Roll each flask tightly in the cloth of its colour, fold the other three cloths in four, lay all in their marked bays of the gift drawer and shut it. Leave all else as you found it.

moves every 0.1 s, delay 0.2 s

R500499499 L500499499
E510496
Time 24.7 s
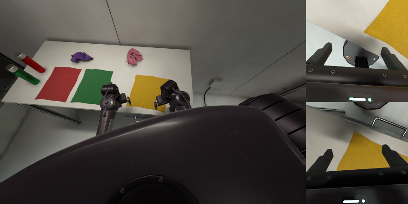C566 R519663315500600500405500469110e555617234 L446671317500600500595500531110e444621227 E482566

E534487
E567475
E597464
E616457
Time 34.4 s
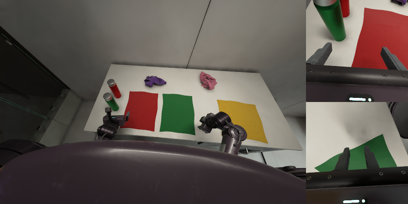C560 R582674305500598519447516417032e551622220 L442660323496563577600502504110e391594218 E505560

R508502494496484498500e489501512 L481499507512499501500
R506503494497484498500e492501509 L481500507512499500500
R505502494497485497500e496501506 L481500508511498500500
R505501494497487497500e498501503 L484500507509498500500
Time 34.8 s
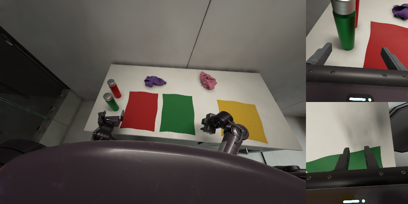C560 R585676303499599513471513405032e548622225 L434660326494548588600501506110e390593218 E505560

R504501495497490498500e499500501 L488499506508499500500
R503501496498494499500e500499500 L492499504505499500500
R502500498499496500500e500500499 L495500502503500500500
Re500500499
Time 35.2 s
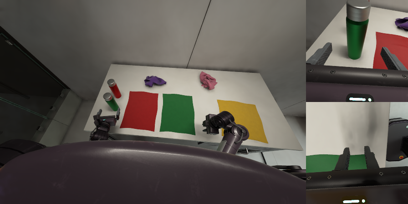C560 R587676301501600509489509401032e547622226 L427660329492536593600500508110e391594218 E505560

hold
hold
hold
hold
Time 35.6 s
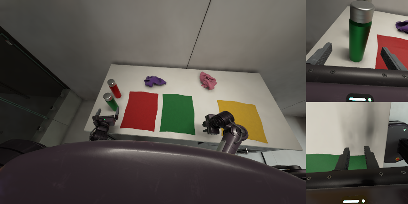C560 R587677301500600508491508401032e547622226 L426660330492534594600500508110e391595218 E505560

hold
R501499498 L501499498
hold
L501499498
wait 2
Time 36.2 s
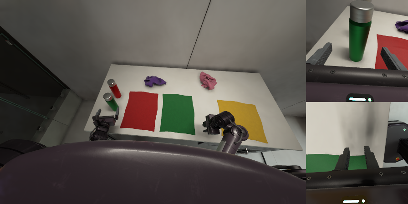C560 R587677301500600508491508401032e546622226 L426660330492534594600500508110e391594218 E505560

L501500501
L500501504
L500502508
L500503512
L500505516
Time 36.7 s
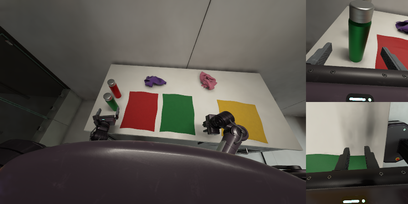C560 R587677301500600508491508401032e546622226 L426661332492534594600500508110e392596219 E505560

L499507519
L499507520
L500507519500499500500
L500506516
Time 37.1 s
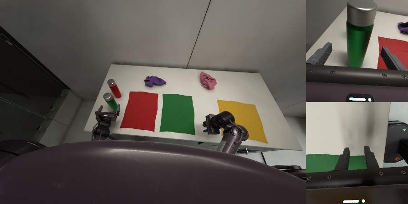C560 R587677301500600508491508401032e546622226 L426664340492534594600500508110e395600223 E505560

L500504513
L499502509
L500501504
L500500501
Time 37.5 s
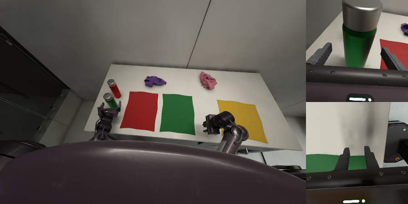C560 R587677300500600508491508401032e546622226 L425666347491534594600500509110e397604227 E505560

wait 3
L501499499500500500493
hold
hold
L500499499
hold
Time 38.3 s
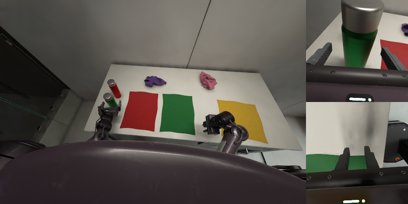C560 R587677300500600508491508401032e546622226 L426667347491534594600500509110e398604227 E505560

L500499499500500501493
hold
L501499499501500500493
hold
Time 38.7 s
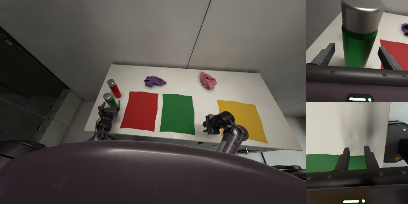C560 R587677301500600508491508401032e546622226 L425667347491534594600501509096e398604227 E505560

L500500499500500500493
hold
L500499499500500500493
hold
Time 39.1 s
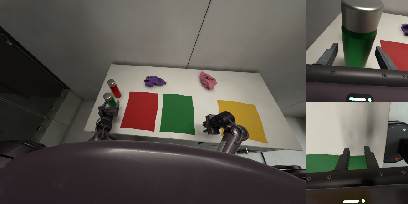C560 R587677301500600508491508401032e546622226 L425667347491534594600500509082e398605227 E505560

L501499499500500500493
hold
L500499499500500500493
hold
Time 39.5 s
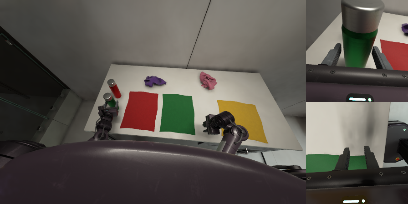C560 R587677300500600508491508401032e546622226 L425667348491534594600500509068e398605227 E505560

L500499499500500500493
hold
L501499499500500500493
hold
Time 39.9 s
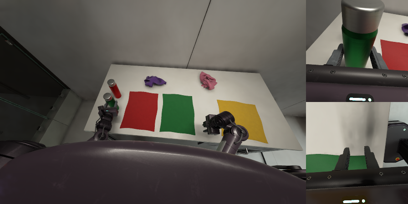C560 R587677300500600508491508401032e546622226 L425667348491534594600500509055e398604227 E505560

hold
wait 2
L500497499
L500495499
L500490499
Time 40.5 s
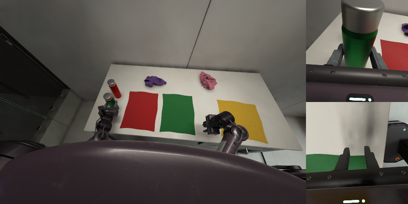C560 R587677300500600508491508401032e546622226 L425667347491534594600500509055e398604227 E505560

L501485498
L501483498
L500485499
L500488499501501500500
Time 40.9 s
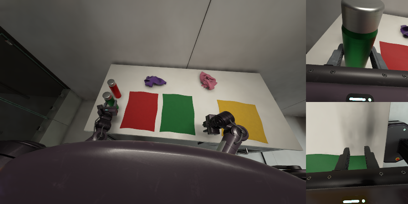C560 R587677300500600508491508401032e546622226 L426662347491535593600500509055e395602226 E505560

L501493499
L501496499
hold
hold
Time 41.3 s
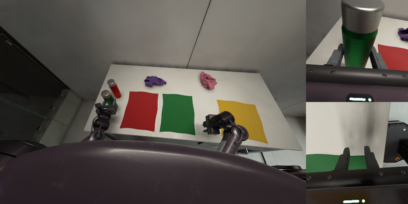C560 R587677300500600508491508401032e546622226 L426658347492534594600500508055e394601226 E505560

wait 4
B500497500
B500487500
B500473501
B500460501
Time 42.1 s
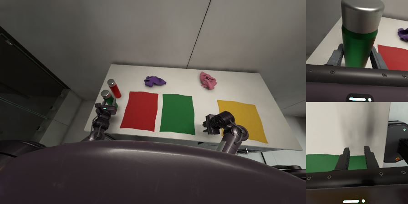C560 R587676300500600508491508401032e548622226 L426658347492534594600500508055e396600226 E505560

B500451501
B500446501
B500446501
B500450501
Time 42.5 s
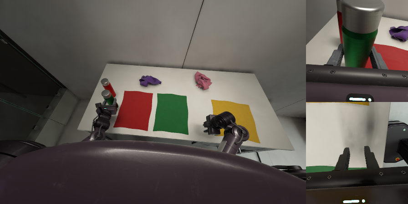C560 R588677300500600508491508401032e550622226 L427658347492534594600500508055e398601225 E505560

B500458501
R496498499500500499500 B500470500
B500483500
hold
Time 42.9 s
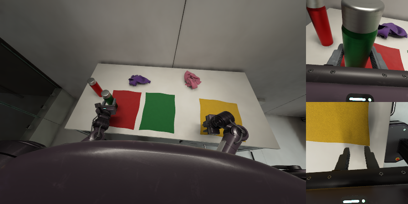C560 R586677301500600508491508401032e546622226 L425658347492534594600500508055e393601226 E505560

hold
hold
hold
hold
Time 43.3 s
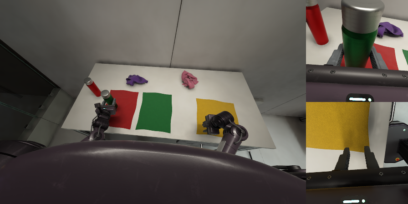C560 R587676300501600508491508401032e546622225 L425658347492534594600500508055e394600226 E505560

hold
Le505503496
L500498499e514508487
Le523512480
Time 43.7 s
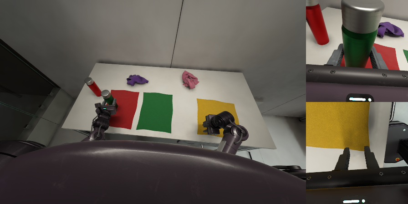C560 R587677300501600508491508401032e546622225 L425658347492534594600500508055e394601225 E505560

Le528514479
Le530513481
Le532513483
Le533512485
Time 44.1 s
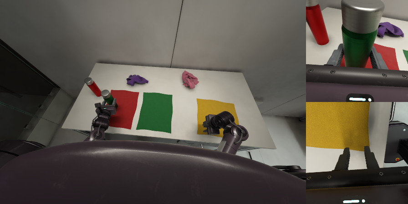C560 R587676300501600508491508401032e547622225 L425658347492534594600500508055e406606216 E505560

Le535511488
Le536510490
Le537509493
Le538509496
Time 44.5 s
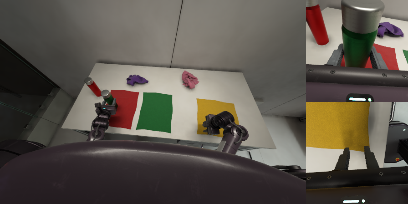C560 R587677301501600508491508401032e547622225 L425658347492534594600500508055e421611210 E505560

Le539508498
Le529505500
L502498499499501501500
L504498498497503503500
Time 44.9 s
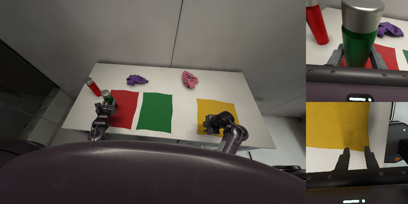C560 R587676301501600508491508401032e546622226 L425658347492534594600500508055e437614209 E505560

L507498498496505505500
L510497498494507506500
L513497497492509508500
L515497497491510509500
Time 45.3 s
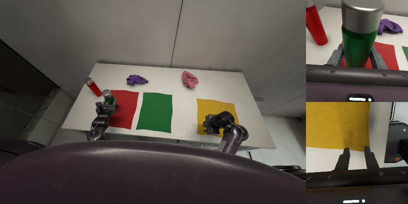C560 R587676300501600508491508401032e546622226 L428657347496538592600506502055e434614209 E505560

L517498497491510509500
L518497498491510510500
L518498497491511510500
L518499497491511509500
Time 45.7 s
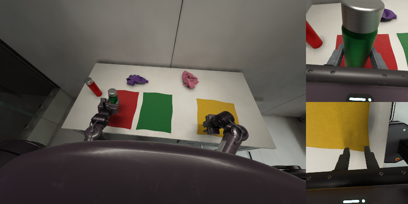C560 R587676300501600508491508401032e546622226 L435657346503551586597519486055e428613210 E505560

L518498497491510509500
L519499497490511510500
L519500497490511510500
L520500496491510509500
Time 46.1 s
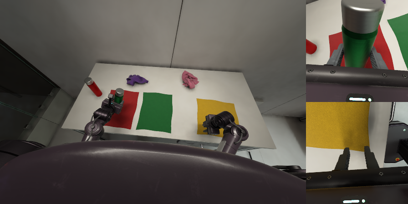C560 R587676300501600508491508401032e546622226 L443657345508564577589530466055e423614215 E505560

L520500496491510509500
L520500496491511510500
L521500496491511510500
L520500496490510509500
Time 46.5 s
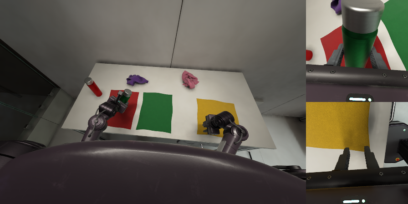C560 R587676300501600508491508401032e546622225 L451657344509575565577536448055e420616223 E505560

L520500496490510509500
L522500496491511510500
L523501496491511510500
L524501496490510509500
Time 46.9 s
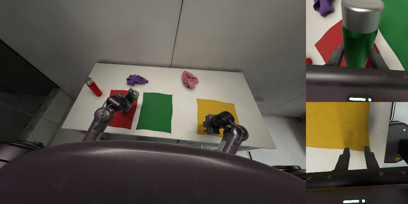C560 R587676300501600508491508401032e546622225 L461658343506585552562538431055e421619233 E505560

L527501496490510509500
L531503496491511510500
L533505496491511510500
L534506495491510509500
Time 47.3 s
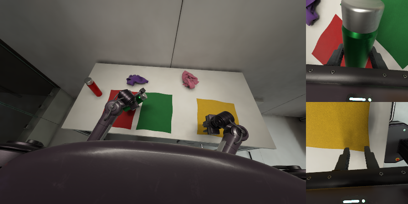C560 R587676300501600508491508401032e546622225 L472659341500593538543534417055e427621246 E505560

L534506495491510509500
L533507496490510509500
L533508496490510509500
L531509496491511509500
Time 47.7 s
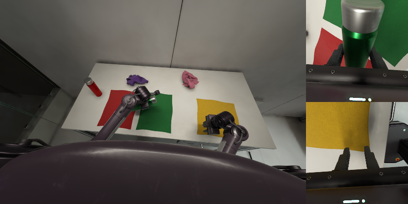C560 R587676300501600508491508401032e546622225 L487662340490596525524527407055e438621259 E505560

L526511496491511509500
L522512496491510509500
L518513496491510509500
L512514497491510509500
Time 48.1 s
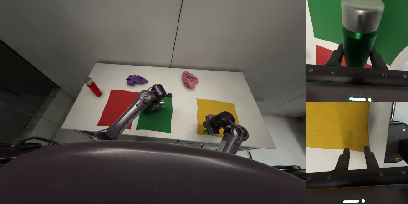C560 R587677300501600508491508401032e546622225 L500667338479597513505514401055e450618269 E505560

L506517498492509508500
L502520498495506505500
L499522498498503502500
L498520498
